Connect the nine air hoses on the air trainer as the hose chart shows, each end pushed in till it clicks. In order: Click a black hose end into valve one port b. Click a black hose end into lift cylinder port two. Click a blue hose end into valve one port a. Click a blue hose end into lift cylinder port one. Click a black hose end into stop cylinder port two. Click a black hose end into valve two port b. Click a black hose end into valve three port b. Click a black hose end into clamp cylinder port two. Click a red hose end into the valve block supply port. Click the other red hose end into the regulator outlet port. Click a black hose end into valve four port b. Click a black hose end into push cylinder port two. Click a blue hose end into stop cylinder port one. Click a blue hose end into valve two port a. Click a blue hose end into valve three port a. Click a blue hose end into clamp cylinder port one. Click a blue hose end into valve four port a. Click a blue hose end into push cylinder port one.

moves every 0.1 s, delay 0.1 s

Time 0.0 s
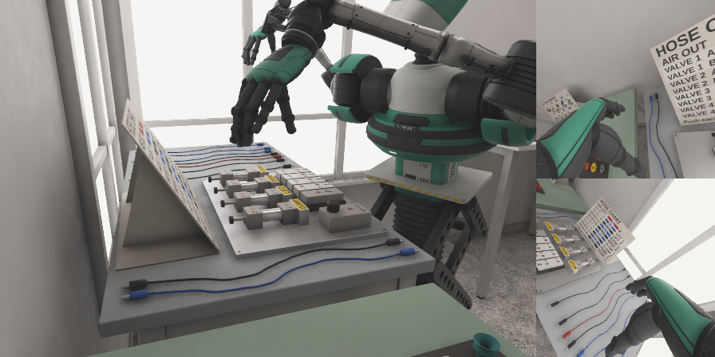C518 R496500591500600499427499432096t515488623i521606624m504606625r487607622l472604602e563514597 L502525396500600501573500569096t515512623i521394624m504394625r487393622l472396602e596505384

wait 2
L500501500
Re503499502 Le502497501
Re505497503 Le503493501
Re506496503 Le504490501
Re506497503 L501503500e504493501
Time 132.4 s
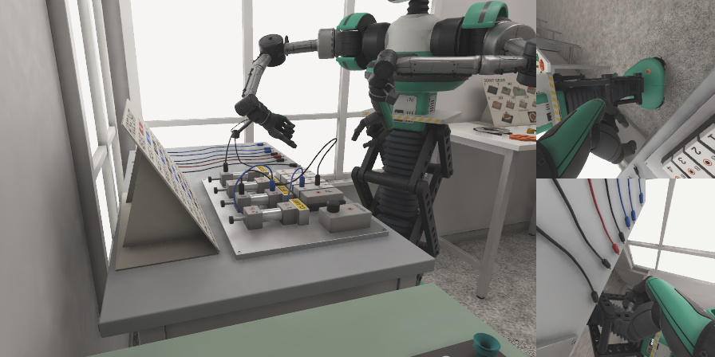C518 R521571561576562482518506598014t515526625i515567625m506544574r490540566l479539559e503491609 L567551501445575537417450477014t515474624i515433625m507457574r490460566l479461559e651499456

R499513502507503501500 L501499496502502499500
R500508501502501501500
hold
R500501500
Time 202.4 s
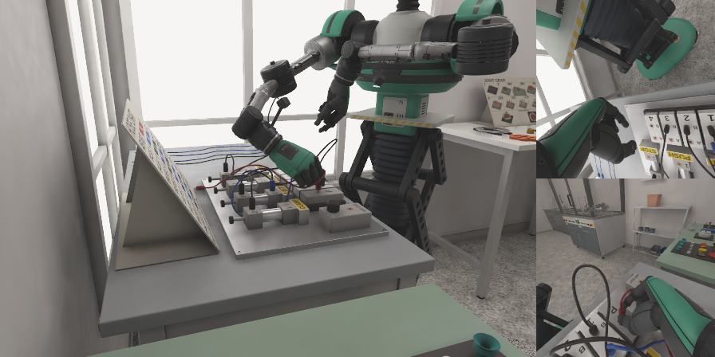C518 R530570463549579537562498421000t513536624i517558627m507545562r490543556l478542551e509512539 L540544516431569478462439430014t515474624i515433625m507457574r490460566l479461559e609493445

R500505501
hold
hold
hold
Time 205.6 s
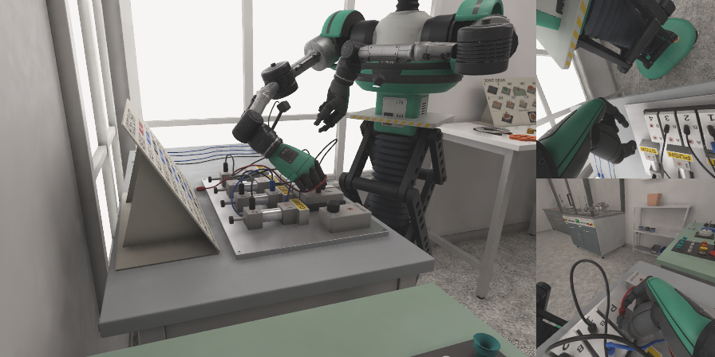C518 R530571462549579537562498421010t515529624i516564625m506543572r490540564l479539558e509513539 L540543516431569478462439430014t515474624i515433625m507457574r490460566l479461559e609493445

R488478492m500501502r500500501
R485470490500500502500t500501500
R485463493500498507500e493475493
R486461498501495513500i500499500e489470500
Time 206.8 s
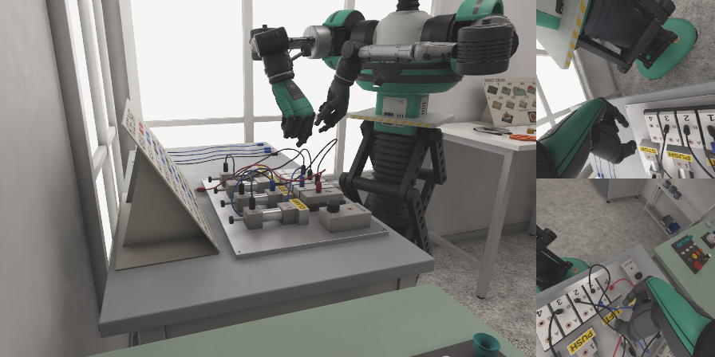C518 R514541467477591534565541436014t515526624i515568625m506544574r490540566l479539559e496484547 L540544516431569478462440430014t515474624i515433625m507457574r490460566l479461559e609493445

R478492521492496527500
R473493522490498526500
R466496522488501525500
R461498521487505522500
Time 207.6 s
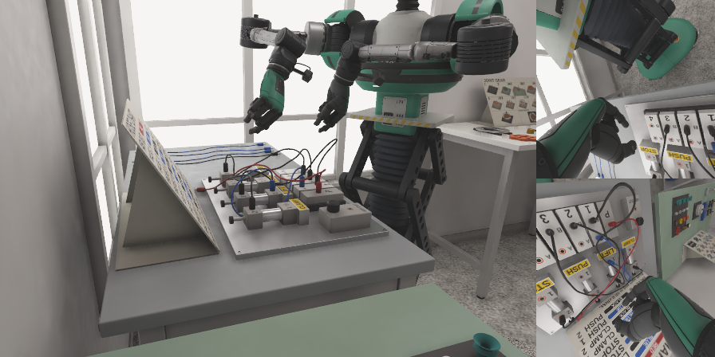C518 R486538482428567519525550417014t515526624i515568625m506544574r490540566l479539559e489478569 L540544516431569478462439430014t515474624i515433625m507457574r490460566l479461559e609493445

R495500500497505502500e500501500
Re500501500
hold
R500500500
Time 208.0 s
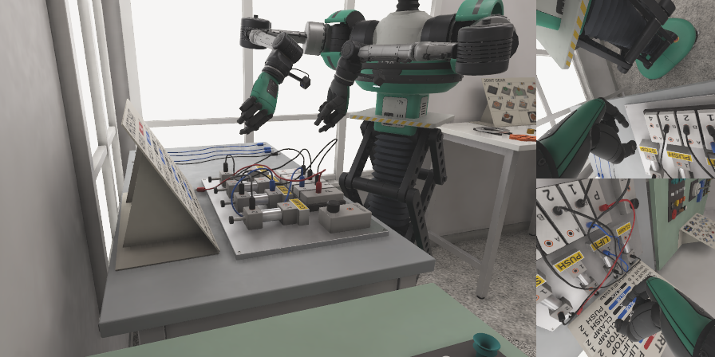C518 R484538482428566521519548414014t515526624i515568625m506544574r490540566l479539559e489477569 L540543516431569478462439430014t515474624i515433625m507457574r490460566l479461559e609493445

hold
B501500495
B502500487
B502500477
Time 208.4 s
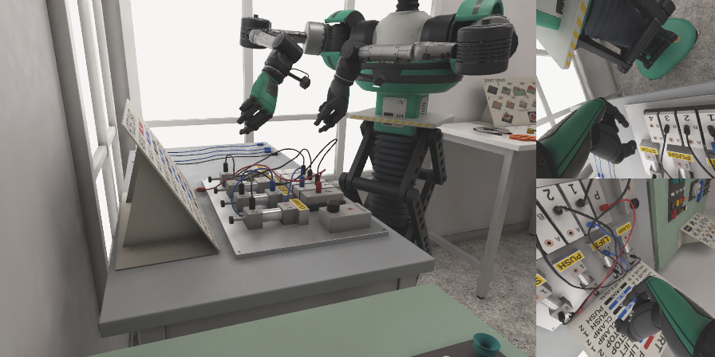C518 R484538483428566521518548414014t515526624i515568625m506544574r490540566l479539559e489477571 L539544516431569478461439431014t515474624i515433625m507457574r490460566l479461559e607493444

B503500467
B504500458
B505500449
B506500441
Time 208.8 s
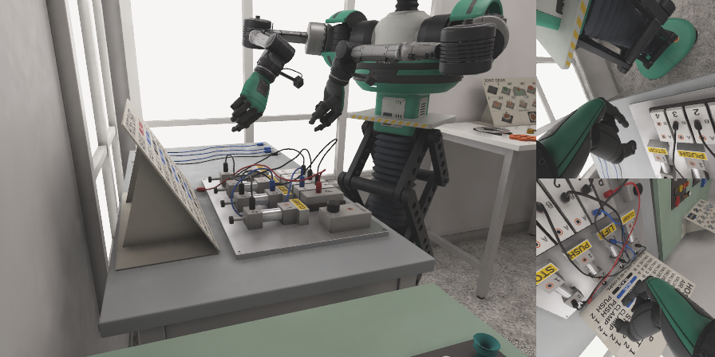C518 R476538495430566528509548413014t515526624i515568625m506544574r490540566l479539559e491477583 L535544522429569486454439435014t515474624i515433625m507457574r490460566l479461559e594493444

B507501434
B507501429
B507500424
B508499420
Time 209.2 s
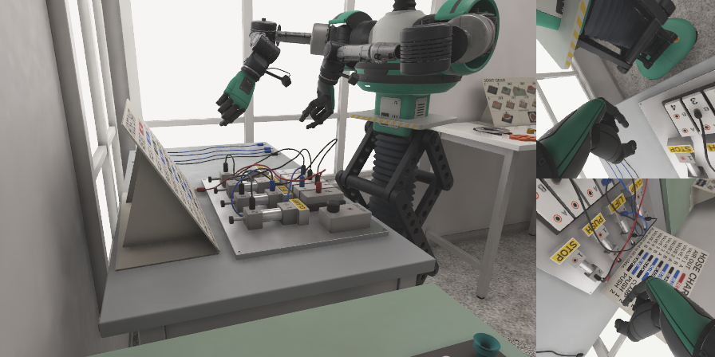C518 R466538518437566541492548412014t515526624i515568625m506544574r490540566l479539559e499477603 L530544534428569500442440445014t515474624i515433625m507457574r490460566l479461559e571493446

B509500417
B509500415
B508500415
B508500416
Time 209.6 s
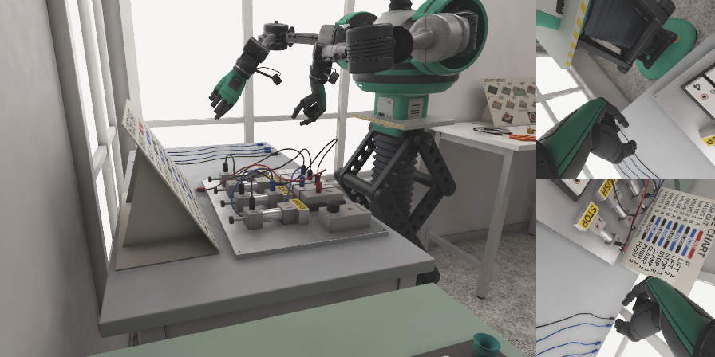C518 R460538550449566555471548417014t515526624i515568625m506544574r490540566l479539559e512477625 L526544551430569517431440461014t515474624i515433625m507457574r490460566l479461559e545493455

B508500418
B508500422
B507500427
B507500432
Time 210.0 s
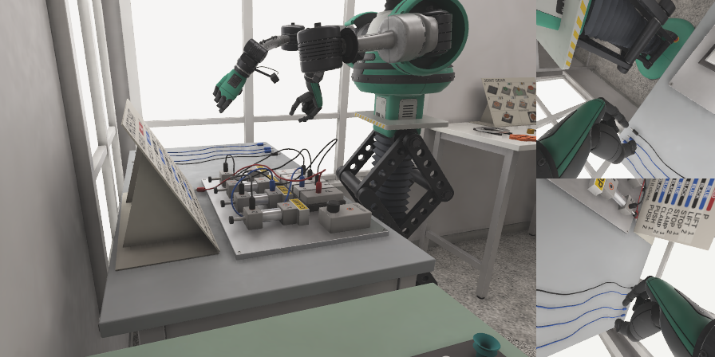C518 R463538581463566565453548426014t515526624i515568625m506544574r490540566l479539559e530477642 L526544567436569533424439478014t515474624i515433625m507457574r490460566l479461559e523493469

B506500438
B505500446
B504500455
B504500464
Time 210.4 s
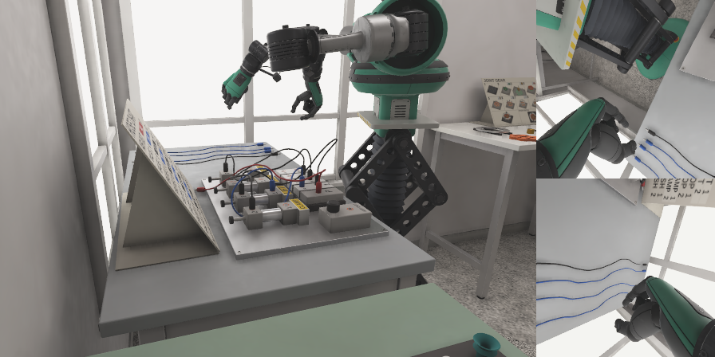C518 R469538604475566571441548435014t515526624i515568625m506544574r490540566l479539559e544477651 L529544578442569543421439491014t515474624i515433625m507457574r490460566l479461559e509493481

B503501473
B502500483
hold
hold
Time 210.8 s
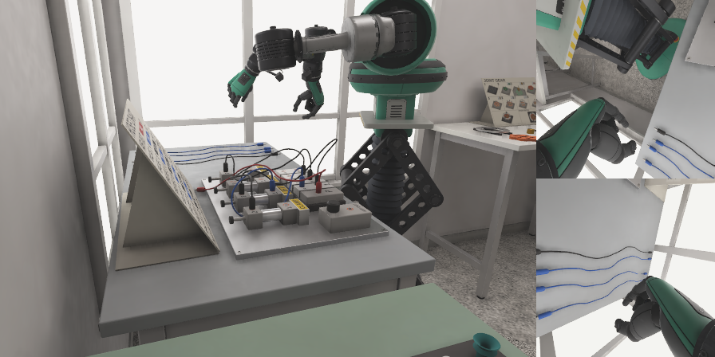C518 R472538612480566572437548439014t515526624i515568625m506544574r490540566l479539559e549477654 L530544582445569547420439496014t515474624i515433625m507457574r490460566l479461559e505493486

hold
R500499501495501499500 L497499500498500498500
R500498503489502497500 L492499500496499495500
R499496507483503495500 L478498499495497492500
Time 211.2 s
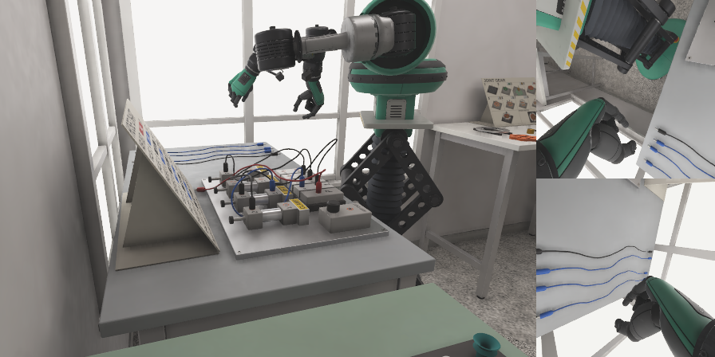C518 R472538612481569570436545438014t515526624i515568625m506544574r490540566l479539559e551478655 L529543582447571546419441498014t515474624i515433625m507457574r490460566l479461559e505493486

R499495511478504494500 L465497496493495490500
R498493515477504494500 L454498491493494489500
R498492517478504494500 L449499487494493489500
R498492518481503495500 L447501481496492490500
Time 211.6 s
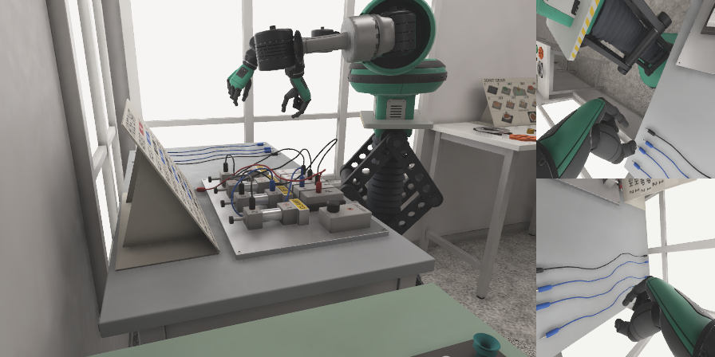C518 R472536616491588547436531429014t515526624i515568625m506544574r490540566l479539559e558480661 L515543580455582535412453496014t515474624i515433625m507457574r490460566l479461559e506493482

R497492518485503496500 L448502478497491491500
R497493518488502497500 L450504474498490493500
R497493518490502497500 L452504472499489494500
R497493518493502497500 L455505469501489494500
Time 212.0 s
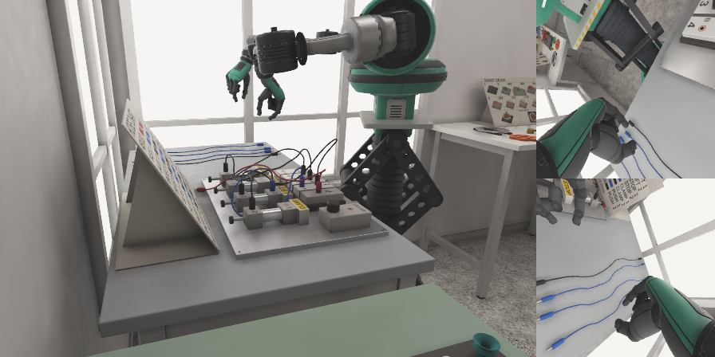C518 R471534623497596527435519426014t515526624i515568625m506544574r490540566l479539559e562482663 L494544570462588527408464486014t515474624i515433625m507457574r490460566l479461559e507494475

R496492519495501498500 L456506467502488494500
R496493518 L458508464503488495500
R496493518e500496500 L460509461504488495500
R496493518501501500500e500495500 L463510459505487495500
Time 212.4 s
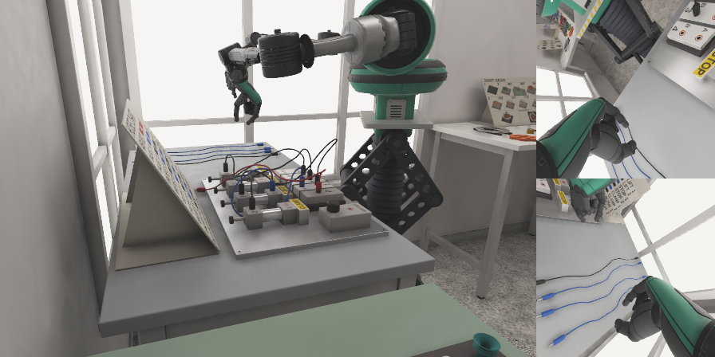C518 R469531630499598521434515426014t515526624i515568625m506544574r490540566l479539559e563482663 L476547555465591524409473469014t515474624i515433625m507457574r490460566l479461559e510496467

R496492518503500500500e498495499 L466511457506486495500
R496494517505500500500 L469513455507486496500
R494492517507499502500 L471512454508486496500
R495494516509499502500 L475515452509486496500
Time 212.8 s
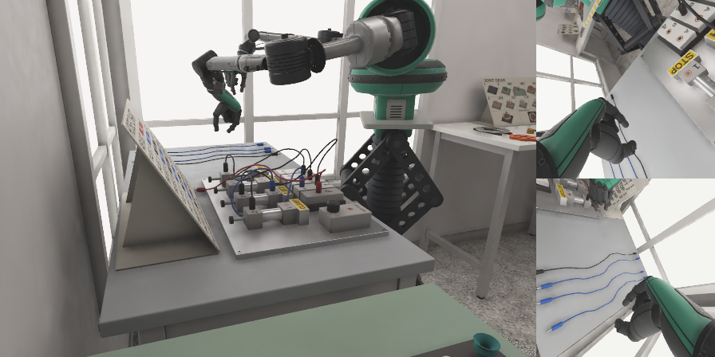C518 R467528638499597526434519427014t515526624i515568625m506544574r490540566l479539559e562480663 L462552537467591526415484450014t515474624i515433625m507457574r490460566l479461559e515500457

R495493516511499503500 L478516451510485496500
R495493515513498503500 L482517449512485496500
R495494514515498504500 L487519449513485496500
R494495513517498504500 L492522448514484496500
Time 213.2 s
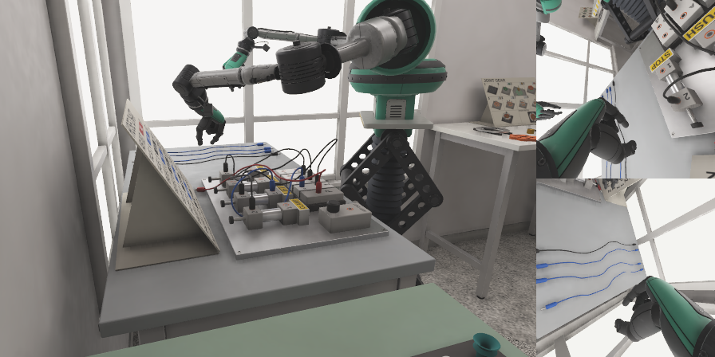C518 R465525645494591541435528429014t515526624i515568625m506544574r490540566l479539559e562478663 L453559517467588534427499431014t515474624i515433625m507457574r490460566l479461559e522504447

R494496512519497505500 L496524450514484496500
R496498508520497505500 L501525456514486496500
R497499506520497505500 L504524465513488497500
R498499503516498504500 L505520478508492498500
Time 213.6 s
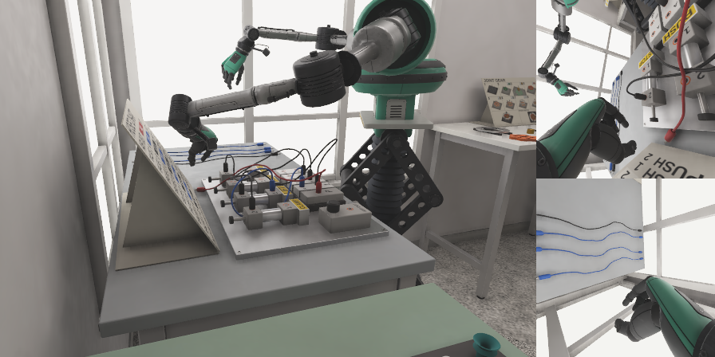C518 R463524651487576563435542436014t515526624i515568625m506544574r490540566l479539559e561477662 L452568498464582544444518419014t515474624i515433625m507457574r490460566l479461559e531509440

R499500501511498503500 L504514490
R500501501506499502500e499496500 L502508497501499500500
L500504499
hold
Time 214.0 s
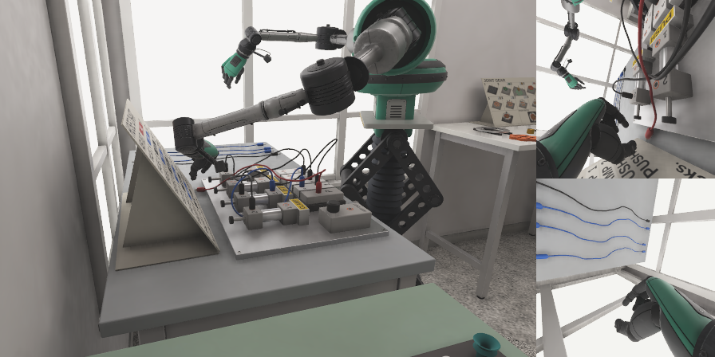C518 R462523652483566573435548441014t515526624i515568625m506544574r490540566l479539559e561476662 L453574494462580546449523417014t515474624i515433625m507457574r490460566l479461559e532511440

hold
hold
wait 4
R501499501 L500500501
hold
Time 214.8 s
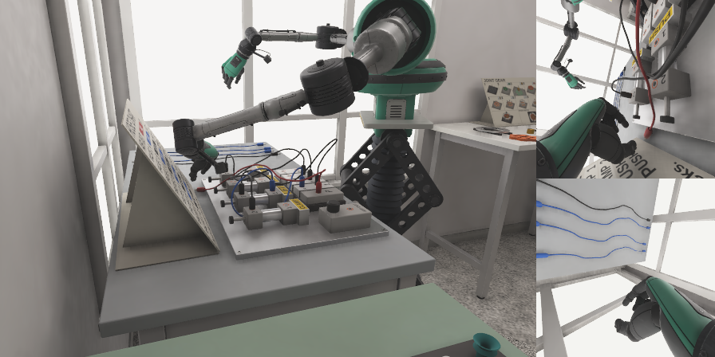C518 R462523652483566573435548441014t515526624i515568625m506544574r490540566l479539559e561476662 L453574494462580546449523417014t515474624i515433625m507457574r490460566l479461559e532511440

hold
hold
L502506499t500499500
L504513498501500501500t501492498i501508498m500500499r500500499l500500499
L505519498501499502500t500499500i500501500m499500500l501500500
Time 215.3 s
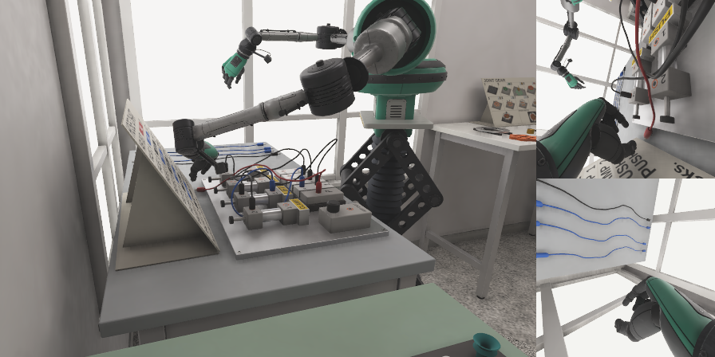C518 R462523652483566573435548441014t515526624i515568625m506544574r490540566l479539559e561476662 L453576494462580546449523417014t515474624i515433625m507457574r490460566l479461559e532512441

L505521498t500494499i500505499
L505518498500499501500t501486496i502513496m500500497r500500497l500500498
R500500500 L504512499t500500501i500501500m500500501r500500501l500500501
L503506500t501493498i501507498m500500499r500500499l500500499
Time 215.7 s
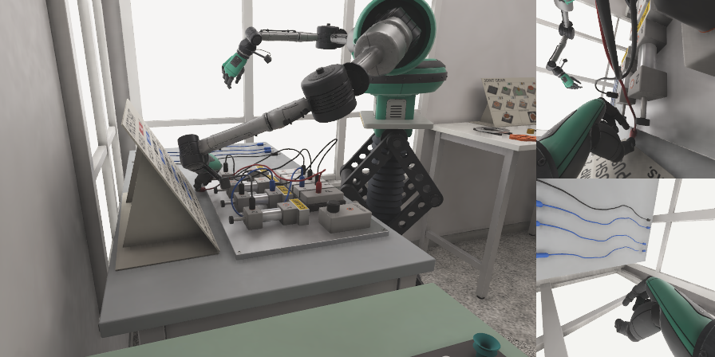C518 R462523652483566573435548441014t515526624i515568625m506544574r490540566l479539559e561476662 L455583493460579546449523417000t516463622i516443623m506457572r490460564l479461558e533515441

L502505500t499509503i498491503m500500502r500500502l500500501
Lt500508502i499490503l500500501
Lt500510502i498488503
L503504502t500503500i498487503
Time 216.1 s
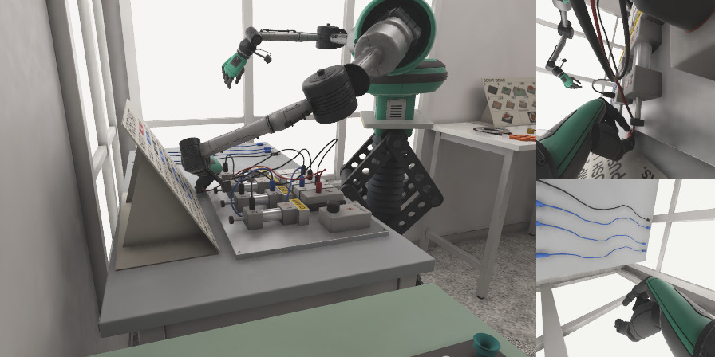C518 R462523652483566573435548441014t515526624i515568625m506544574r490540566l479539559e561476662 L455583493459578546450523417007t515471625i516441624m506457574r490460566l479461559e533515441

Lt500500499i498487503
Lt500499500i498486503
Li498485503
hold
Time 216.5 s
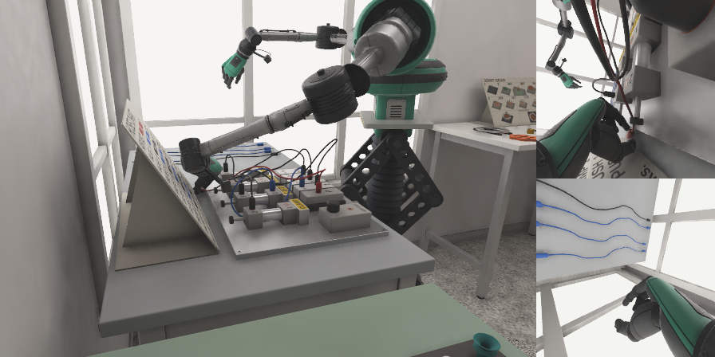C518 R462523652483566573435548441014t515526624i515568625m506544574r490540566l479539559e561476662 L455583492459578546450523417009t515472624i516439625m506457574r490460566l479461560e533515441

Li498485502
Li498484502
L504506504
L504508504i498484502
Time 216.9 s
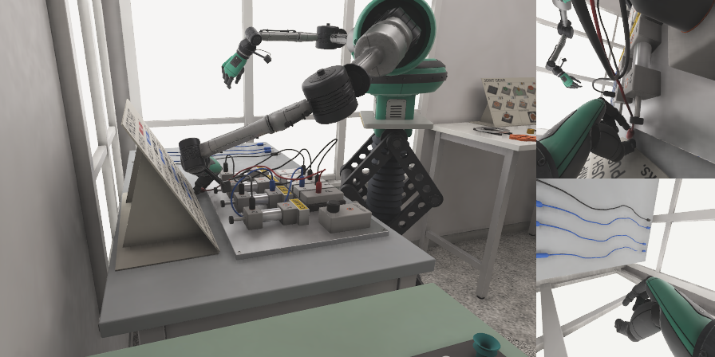C518 R462523652483566573435548441014t515526624i515568625m506544574r490540566l479539559e561476662 L454583492459578546450523416009t515471625i515438625m506457574r490460566l479461560e533515441

L505509505i498483502
L505509505
Li498483502
hold
L505509505i498482502
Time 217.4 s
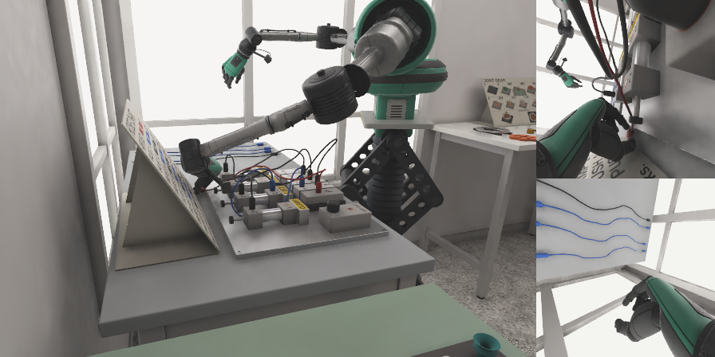C518 R462523652483566573435548441014t515526624i515568625m506544574r490540566l479539559e561476662 L454584492458578547450523416008t515470624i515437625m506457574r490460566l479461560e533515441

L504507504
L503503503t499502500
L502501502i498482502
L502499502t499503500
L502499501
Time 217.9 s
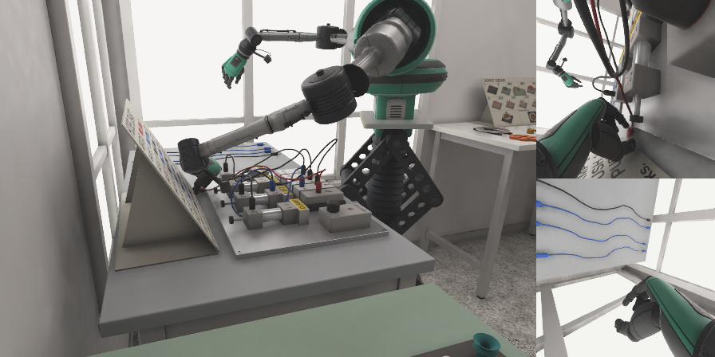C518 R462523652483566573435548441014t515526624i515568625m506544574r490540566l479539559e561476662 L454583492459579546450523417013t515471624i514429627m506457574r490460566l479461560e533515441

L500498500t500501500i500494500
L498498500i500498499
L498499500t501500500i500500499
L498499499i499502499
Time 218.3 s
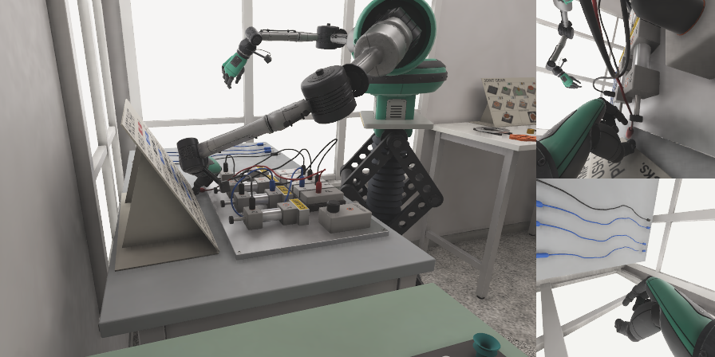C518 R462523652483566573435548441014t515526624i515568625m506544574r490540566l479539559e561476662 L454583491460579546449523417015t515472624i515426627m506457574r490460566l479461560e532515442

Li499504500
L501500501i500506500
L502501503i501507500
L503502503i501506499
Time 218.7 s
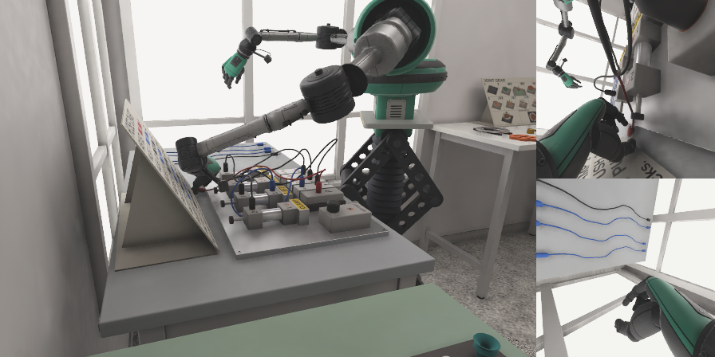C518 R462523652483566573435548441014t515526624i515568625m506544574r490540566l479539559e561476662 L454583491460579546449523417013t516471624i514430626m506457574r490460566l479461560e533515442

L502503502
L501504500i500503499
hold
Lt500499500i501503499
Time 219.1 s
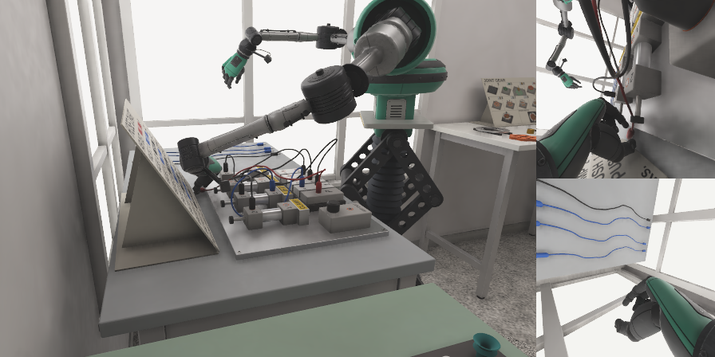C518 R462523652483566573435548441014t515526624i515568625m506544574r490540566l479539559e561476662 L454583492459579547449523417012t515472624i515433626m506457574r490460566l479461560e533515442

Li501504499
hold
hold
Li501505500
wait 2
Li501505499
Li501506499
L500503500500500499500i501504499
L501501500501499498500t500493498i502510497m500500499r500500499l500500499
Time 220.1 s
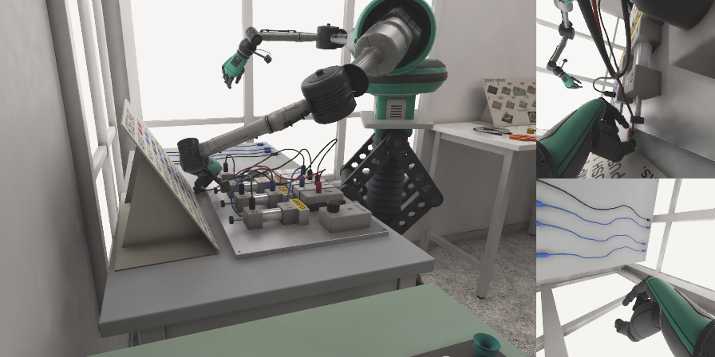C518 R462523652483566573435548441014t515526624i515568625m506544574r490540566l479539559e561476662 L454583492460578547449524417010t516471624i515435626m506457574r490460566l479461560e533516442

L501501499503499497500t501483495i503520494m500500497r500500497l500500497
L500501498504499497500t502474490i505527489l501500497
L499501498504499497500t502478491i504522490m500500497r500500497
L499502498503499498500t502489496i502511495m500500497r500500497l501499497
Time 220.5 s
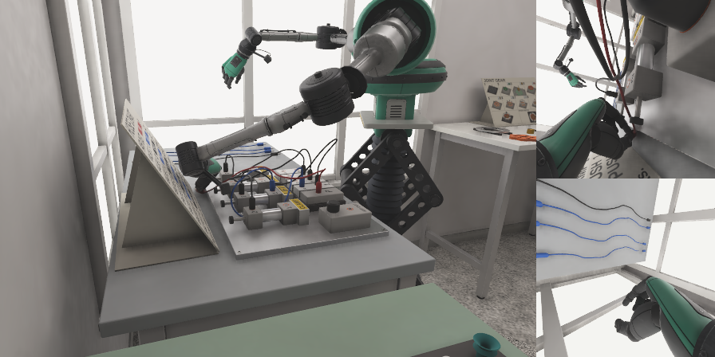C518 R462523652483566573435548441014t515526624i515568625m506544574r490540566l479539559e561476662 L455583492462577551452530418000t514458620i517448622m506457571r490460563l479461557e532517444

L500504498t502496499i501505498m500500497
L500505499t502502501i500500501m500500497r500500497
L500506499t502505502i500497501m500500497r500500497l500500498
Lr499499498
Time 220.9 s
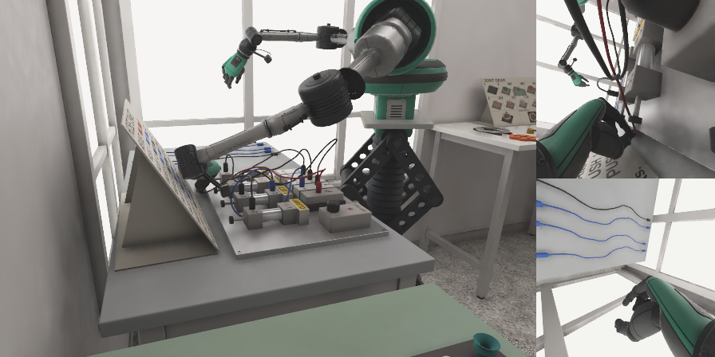C518 R462523652483566573435548441014t515526624i515568625m506544574r490540566l479539559e561476662 L454583492462577552452532418000t514460621i517446623m506456567r491460560l479460554e531517445

L500505500t501504502i499498501m500499498l500499499
Lt501504501i499498501
Lt500504501i499497501m500500501l500500501
Lm500501502r500500501
